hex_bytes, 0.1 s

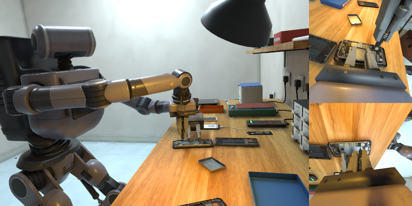R 85 268 822, -2 98 22, -100 -1 -4, 13. L 133 313 853, -11 49 -87, -99 1 12, 28. Camera 339, -2 18 98, 100 9 0

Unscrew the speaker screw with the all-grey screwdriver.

7FA8027D980A80085CF71800800800800800800B3B
